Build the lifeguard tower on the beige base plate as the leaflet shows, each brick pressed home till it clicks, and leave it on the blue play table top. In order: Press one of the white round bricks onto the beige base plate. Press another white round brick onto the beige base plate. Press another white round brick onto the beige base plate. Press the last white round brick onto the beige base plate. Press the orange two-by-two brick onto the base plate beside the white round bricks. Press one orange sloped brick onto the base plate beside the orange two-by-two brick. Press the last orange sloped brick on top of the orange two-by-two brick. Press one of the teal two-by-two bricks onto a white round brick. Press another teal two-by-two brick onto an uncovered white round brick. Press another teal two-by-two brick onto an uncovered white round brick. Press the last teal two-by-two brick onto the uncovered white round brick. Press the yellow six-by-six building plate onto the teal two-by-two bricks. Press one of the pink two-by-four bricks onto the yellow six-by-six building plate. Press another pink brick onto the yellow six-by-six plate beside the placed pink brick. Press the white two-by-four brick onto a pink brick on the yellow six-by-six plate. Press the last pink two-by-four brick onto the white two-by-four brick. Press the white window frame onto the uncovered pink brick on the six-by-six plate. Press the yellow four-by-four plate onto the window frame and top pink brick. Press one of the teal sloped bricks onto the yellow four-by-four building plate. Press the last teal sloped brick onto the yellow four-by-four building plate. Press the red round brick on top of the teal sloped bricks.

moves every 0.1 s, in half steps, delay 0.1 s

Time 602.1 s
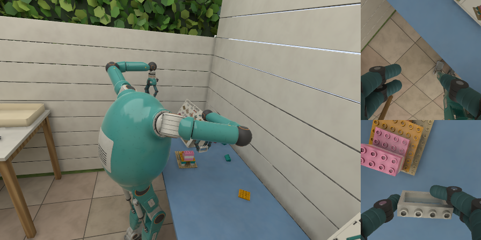C525 R546668511500600500586500552046t500467645i512519644m488541647e578604444 L449625630500600500583500444050t500534645i512467646m488467646e381572599

R412522545501530502500
R434542535501526502500
R466554517500516503500
R489552505500508500500
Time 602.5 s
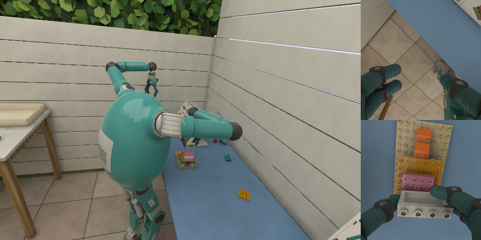C525 R528672521500600500595500532046t500467645i512519644m488541647e574611463 L449625630500600500583500444050t500534645i512467646m488467646e381572599

R499532498
hold
R500502500
hold
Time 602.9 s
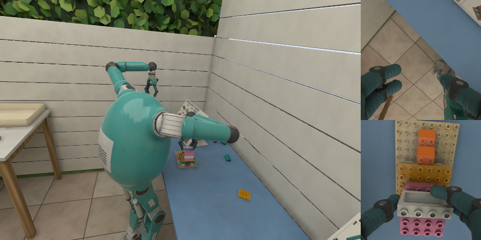C525 R526679522500600500596500529046t500467645i512519644m488541647e573616464 L449625630500600500583500444050t500534645i512467646m488467646e381571599

hold
hold
R500506503499498496500t500519496i500498500m500472495
R499514506497496492500t500520495i500497499m500472494
R498514504t500521495i500496499m500470494
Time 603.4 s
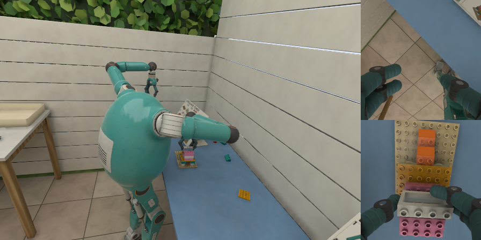C525 R526680522501600500596499530046t500467645i512519644m488541647e573616465 L449625630500600500583500444050t500534645i512467646m488467646e381571599

R500510503
R500508500
R499508498
R499512498
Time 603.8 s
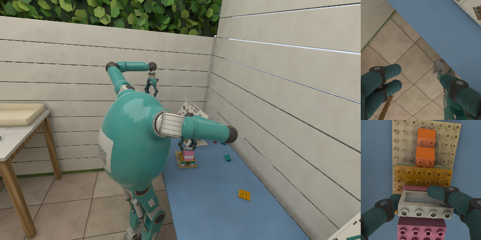C525 R526682523504600499595497531043t500468645i512516643m488541647e572617467 L449625630500600500583500444050t500534645i512467646m488467646e381572599

R500518497
R499522496
R501526494t500522494m500472496
hold
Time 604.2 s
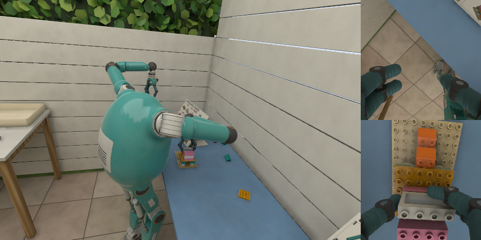C525 R526684523504600499595497531043t500468645i512515643m488542647e572618467 L449625630500600500583500444050t500534645i512467646m488467646e381572599

hold
hold
Rt500519494m500469494
hold
R500498500
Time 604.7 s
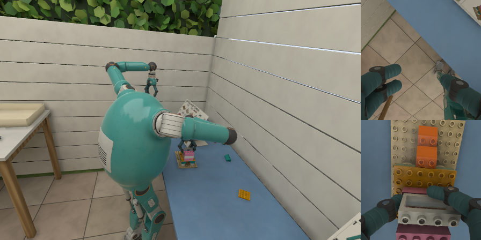C525 R526686522504600499595497531041t500471644i512515643m488543647e572619466 L449625630500600500583500444050t500534645i512467646m488467646e381572599

R498492501
R497494500500498500500
R497498500
R497502500500498500500
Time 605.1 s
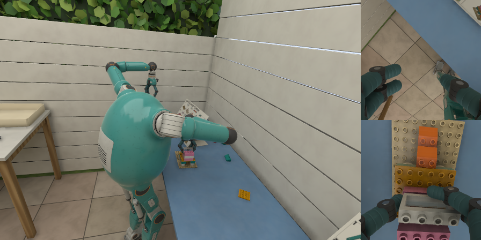C525 R526685522504600499595497531041t500471644i512515643m488543647e572619467 L449625630500600500583500444050t500534645i512467646m488467646e381572599

R497504500
R500506500
R500508500
R500512500
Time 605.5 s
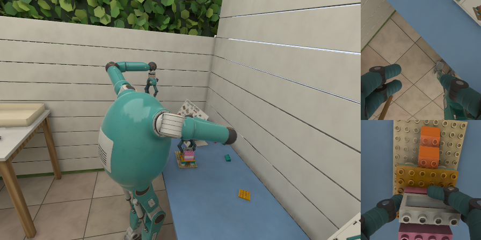C525 R525686522504600499595497532041t500471644i512515643m488543647e571619467 L449625630500600500583500444050t500534645i512467646m488467646e381571599

R500516497
R500520497
R500520497
R500520497e500504500
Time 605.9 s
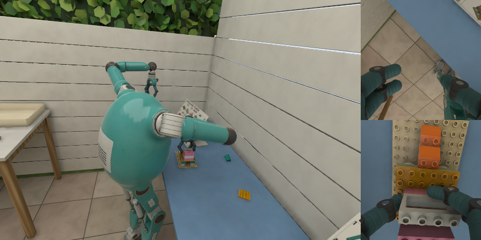C525 R525687522504600499595496532041t500471644i512515643m488544647e571620467 L449625630500600500583500444050t500534645i512467646m488467646e381571599

Rt500519494m500469495
hold
hold
R502508499
R501500502500500500500t500514497m500476498
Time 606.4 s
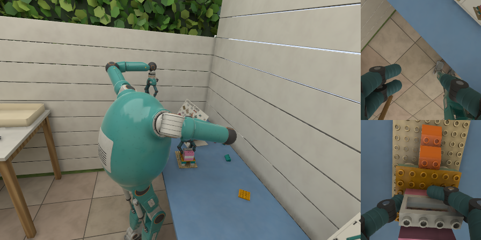C525 R525687522504600499595496532041t500472644i512515643m488545647e571619467 L449625630500600500583500444050t500534645i512467646m488467646e381572599

R501500502t500505499m500492500
Rt500499500i500501500m500501500
Rt500498500i500502500m500502500
Rt500497500i500504500m500503500
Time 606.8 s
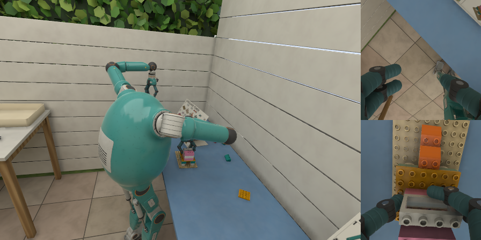C525 R525687522504600499595496532043t500470644i512516643m488546647e571619467 L449625630500600500583500444050t500534645i512467646m488467646e381572599

Rt500497500i500505500m500504500
R500500500t500484501i500523503m500511500
Ri500525503m500509500
Ri500521503m500504500
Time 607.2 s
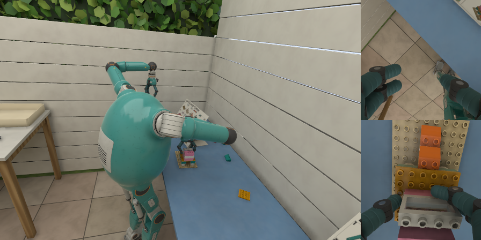C525 R525687522504600499595496532057t500464645i512524644m488552647e571619467 L449625630500600500583500444050t500534645i512467646m488467646e381571599

Rm500498499
R500496500i500505500m500495499
R500468500m500494500
R507438495500504500500m500494500
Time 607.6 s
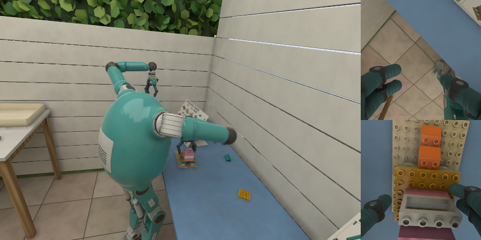C525 R525687522504600499595496532079t500453645i512545647m488554646e571619467 L449625630500600500583500444050t500534645i512467646m488467646e381572599

R532430472500510500500i500501500m500494500
R561440447501518502500t500503500i500496500m500496500
R582462432501520502500t500510500i500488500m500490500
R590484426500520503500t500510500i500488500m500488500
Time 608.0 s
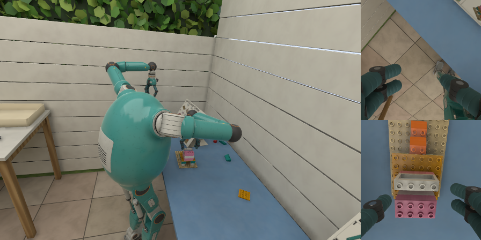C525 R532674517504600500597496525076t500453645i512545647m488547646e576611458 L449625630500600500583500444050t500534645i512467646m488467646e381571599

R591498425498520501500t500511500i500494500m500488500e507466379
R591502425500520500500t500504500i500495500m500495500
R590506426500520500500t500504500m500495500
R592510425501522502500m500498500
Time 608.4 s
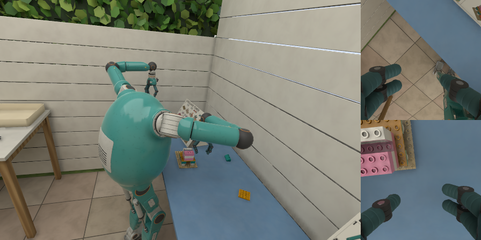C525 R551672501503600500599497510053t500465645i512535647m488535646e578603432 L449624630501600500583500444050t500534645i512467646m488467646e381571599

R593510427501520502500t500510498i500493499m500492499
R593510427500520500500t500503500i500497500m500498500
R591510428500520500500t500498500i500501500
R593512427500520500500t500496501
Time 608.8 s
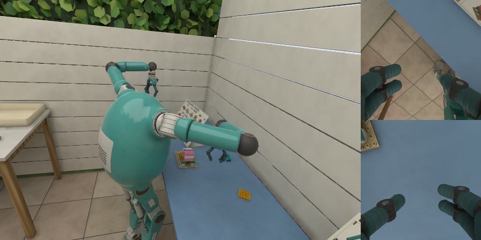C525 R571674485502600500600498495041t500472644i512529646m488530646e573598412 L449625630500600500583500444050t500534645i512467646m488467646e381571599

R592512425500520500500i500502500e478474455
R592514425500522500500e480478465
R590516426500522500500
R588518427500520500500
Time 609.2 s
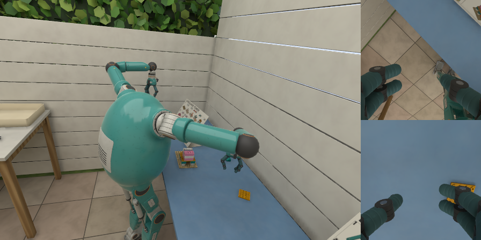C525 R590676469501600500598499480046t500468645i512531646m488531646e568593402 L449625630500600500583500444050t500534645i512467646m488467646e381572599

R579534429500518500500
R571544437500518500500
R543556460500514500500
R517558483500508500500
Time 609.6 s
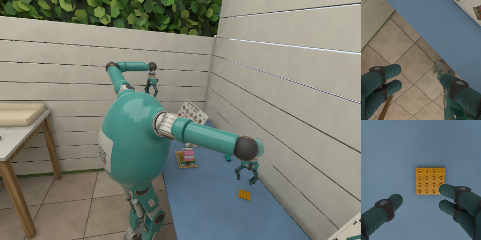C525 R607683454500600500594500466047t500468645i512531646m488531646e566595399 L449625630500600500583500444050t500534645i512467646m488467646e381571599

R504538495
R502514499
R500502500
hold
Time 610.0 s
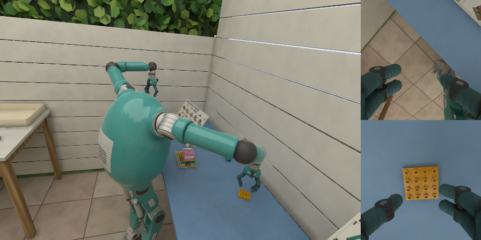C525 R610691451499600500593500462047t500468645i512531646m488531646e567599401 L449625630500600500583500444050t500534645i512467646m488467646e381571599

hold
hold
R501526502
R501550502500498500500
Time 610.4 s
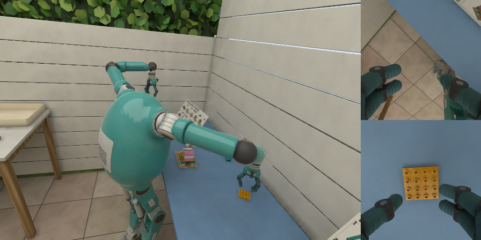C525 R610691451500600500593500462047t500468645i512531646m488531646e567599400 L449625630500600500583500444050t500534645i512467646m488467646e381571599

R500556503
R501544502t500504500i500496500m500496500
R500524500t500505500i500495500m500495500
Rt500505500m500495500
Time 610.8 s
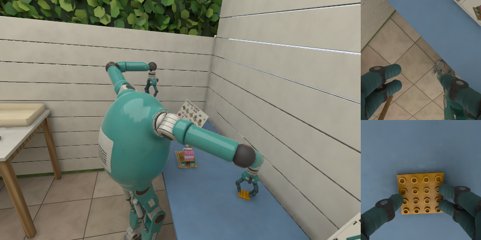C525 R610702452500600500593500463043t500469645i512530646m488530646e568605403 L449625630500600500583500444050t500534645i512467646m488467646e381571599

R497504500t500505500i500495500m500496500
Rt500505500i500495500m500495500
Rt500499500i500500501
Rt500500499i500500499
Rm500495500
hold
Rt500499500i500501500m500495500
Rt500502500i500499501m500498500
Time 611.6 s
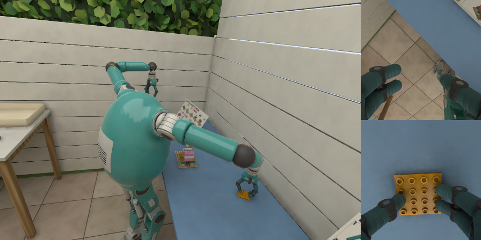C525 R610702452500600500593500463038t500471645i512527646m488526647e568605403 L449625630500600500583500444050t500534645i512467646m488467646e381571599

Rt500508498i500495499m500494498
Rt500514496i500490498m500490497
Rt500515495i500489497m500488497
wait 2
R499502498
R499500498
Re501492502
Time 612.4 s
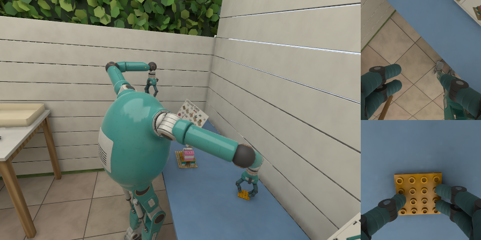C525 R610702452500600500593500463037t500472645i512527646m488526646e568605403 L449625630500600500583500444050t500534645i512467646m488467646e381571599

R500498500
R500496500t500510497i500493498m500492498
R500494500
R500492500
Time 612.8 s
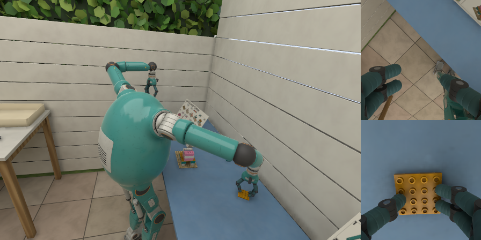C525 R610701451500600500593500463037t500472645i512527646m488526646e568604403 L449625630500600500583500444050t500534645i512467646m488467646e381571599

R500488500
R498482501
R497458502500498500500
R492434506500496500500
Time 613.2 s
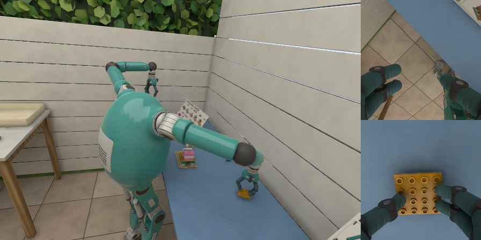C525 R610698452500600500593500463037t500472645i512527646m488526646e568603403 L449625630500600500583500444050t500534645i512467646m488467646e381571599

R467424526500492500500
R436430545500486500500
R420442560500484500500
R413454564500484500500t500512497i500492498m500490498
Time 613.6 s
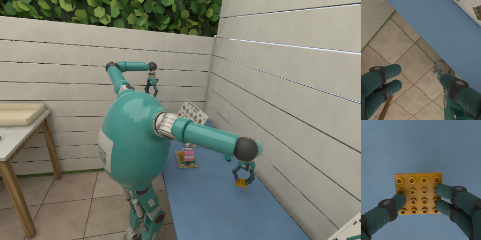C525 R601682458501600500596499471037t500472645i512527646m488526646e566595399 L449625630500600500583500444050t500534645i512467646m488467646e381571599

R411462568500484503500t500513497i500491498
R409464569500484503500t500514496i500490497m500489497
R409466569501484502500t500515496i500489497m500488497e519502538
R409466569501484502500
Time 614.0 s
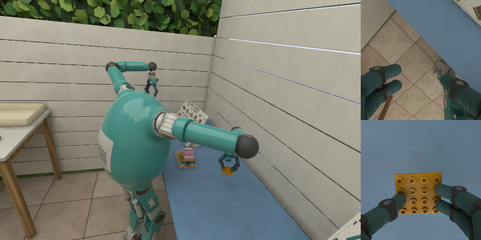C525 R582674473500600500598500482037t500472645i512527646m488526647e568593402 L449625630500600500583500444050t500534645i512467646m488467646e381571599

R409468569498484501500
R409468572498484501500
R411468571501484502500
R409468569501484502500
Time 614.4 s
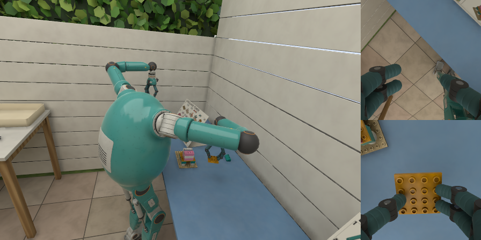C525 R562667488500600500600500494037t500472645i512527646m488526647e573596414 L449625630500600500583500444050t500534645i512467646m488467646e381571599

R409472569500484500500t500513496i500491497m500490497e522512600
R409474572498484501500e518510612
R409478572500484503500t500510497i500493498m500492498e510510618
R412488570500484503500
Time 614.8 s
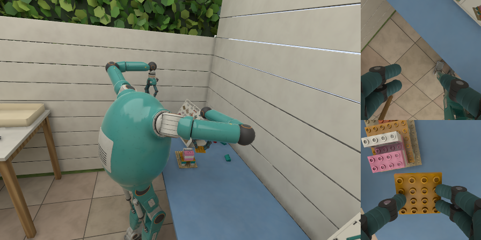C525 R543661503500600500600500506037t500472645i512527646m488526646e578598435 L449625630500600500583500444050t500534645i512467646m488467646e381571599

R428510561500484500500
R446534548500486500500
R471550525501492502500
R490550507
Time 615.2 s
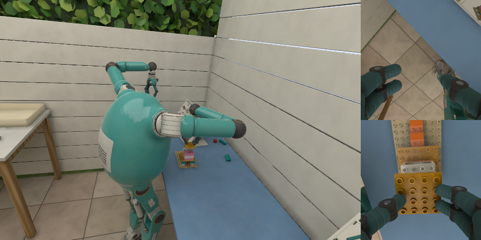C525 R529665515500600499599500517037t500472645i512527646m488526646e577603457 L449625630500600500583500444050t500534645i512467646m488467646e381572599

R500532500
hold
hold
hold
R504508502496498498500
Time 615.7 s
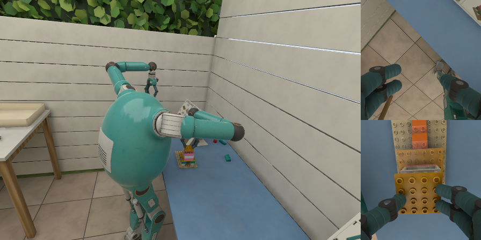C525 R528670516500600500599500517037t500472645i512527646m488526646e576608458 L449625630500600500583500444050t500534645i512467646m488467646e381571599

R507516503495496496500
R504514502
R501510502
R500508500
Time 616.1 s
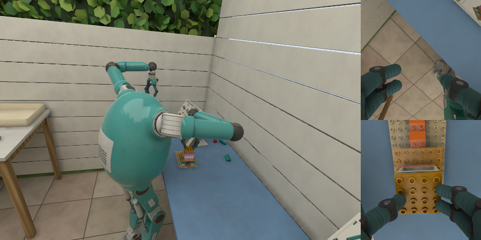C525 R529673516501600498598499519037t500472645i512527646m488526646e576609460 L449625630500600500583500444050t500534645i512467646m488467646e381572599

R500508500
hold
Rt500511497i500492498m500491498
Rt500513497i500491498m500490498
Rt500514496i500490498m500489497
R500504500t500515496i500489498m500488497
R500510500i500489497
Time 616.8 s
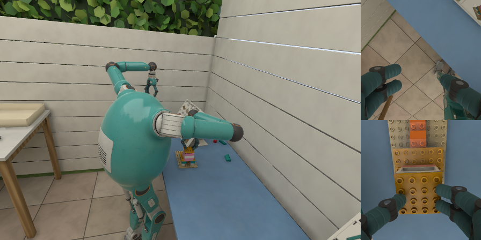C525 R529674516501600498598499519037t500472645i512527646m488526647e576610460 L449625630500600500583500444050t500534645i512467646m488467646e381572599

R500514500
R500520500
R500524500498500501500
R500526500498500504500
R502528499497500507500
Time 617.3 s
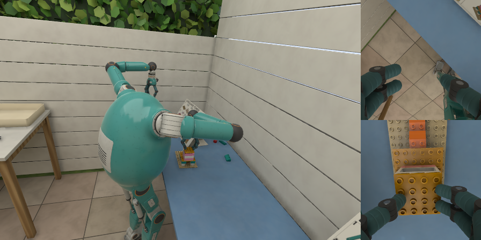C525 R529674516502600498598499519037t500472645i512526646m488526646e575610459 L449625630500600500583500444050t500534645i512467646m488467646e381572599

hold
R499528498
R499528498499500498500
R497528500501500494500
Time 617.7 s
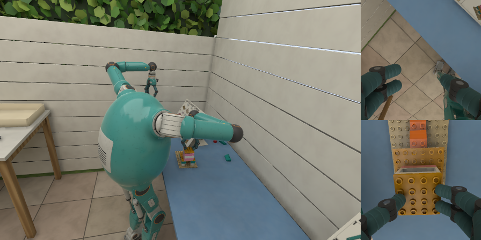C525 R530675516499600497598501519037t500472645i512526646m488526645e576611459 L449625630500600500583500444050t500534645i512467646m488467646e381572599

R497526500501500492500
R499528498501500494500
hold
hold
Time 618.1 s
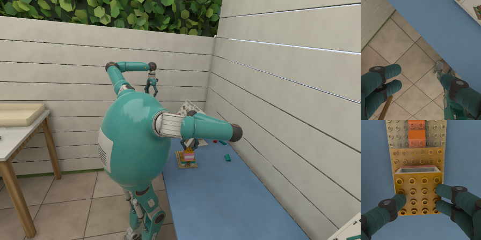C525 R529675516504600498598496519037t500472645i512527646m488527646e575611460 L449625630500600500583500444050t500534645i512467646m488467646e381572599

R502528499498500504500
R503528500497500510500
R503530500497500510500
hold
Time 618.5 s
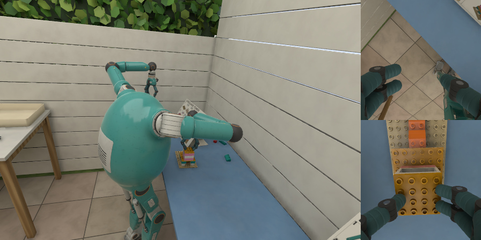C525 R530675516502600497598499519037t500472645i512526646m488526645e575611460 L449625630500600500583500444050t500534645i512467646m488467646e381572599

R499530498500500503500
R497530500500500497500
hold
R499530498
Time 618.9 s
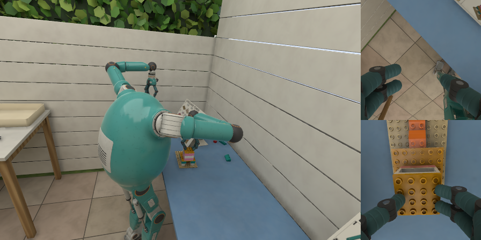C525 R530675516502600498598499519037t500471645i512526645m488526645e575611460 L449625630500600500583500444050t500534645i512467646m488467646e381572599

hold
hold
R500512500 L479502522500488500500t500509500i500491500m500491500
R500498503i500490498 L454502542500474500500t500514500i500487500m500486500
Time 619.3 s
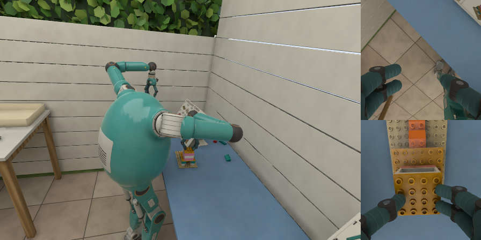C525 R530675516502600498598498519037t500472645i512526646m488526645e575611460 L449625630500600500583500445050t500535645i512467646m488467646e381572599

R500496503t500511497i500493499m500493499 L445502547500470500500
R498496501t500502499i500501500m500500501 L451500538500474500500t500506500m500493500
Rt500496500i500504500m500505500 L469502522i500497500
Rt500495500i500505500m500505500 L490502507501496502500
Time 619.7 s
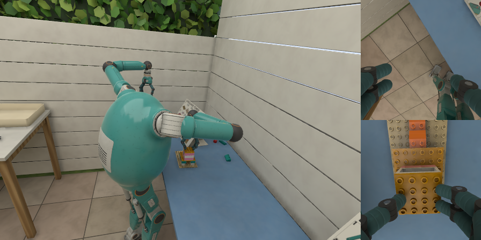C525 R529674516502600497598499519037t500472645i512527646m488527646e575611460 L438625639501600500593499462076t500547645i512455646m488454646e377570596

hold
R500498500
R500468500498498501500
R505436497500492500500
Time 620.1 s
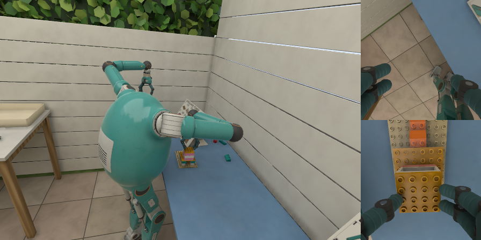C525 R529673516501600497598499519046t500468645i512531646m488531646e575610460 L437625639500600500593500463077t500547645i512454646m488454647e377570596

R527422476500476500500
R551426454500460503500t500498500i500502500m500502500
R570436436500452503500
R575448427500452503500
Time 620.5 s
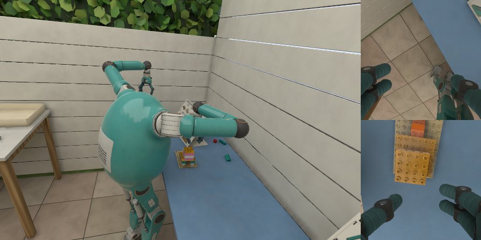C525 R537657510501600498592500539048t500467645i512532646m488532646e578600452 L437625639500600500593500463077t500547645i512454646m488454647e377570596

R576456421498452501500
R575458419498452501500
R575458419498452501500
R575460419500452500500
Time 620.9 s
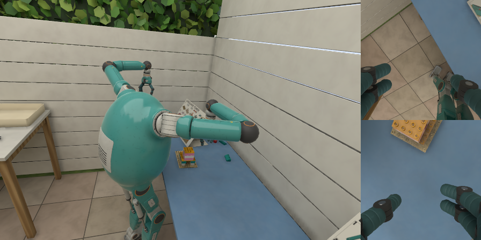C525 R553647493501600498573501569050t500466645i512533646m488533646e577590426 L437625639500600500593500463077t500547645i512454646m488454647e377570596

R575462419500450500500
R577462418500450500500
R578462420498452501500
R575462419498452501500
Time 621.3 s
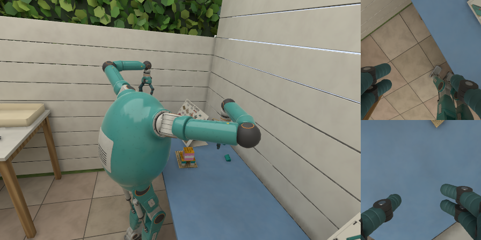C525 R569638475500600499544501590050t500466645i512533646m488533646e567582403 L437625639500600500593500463077t500547645i512454646m488454647e377570596

R577462418500450500500
R575462419500452500500
R568466427500456500500
R561472434500460500500
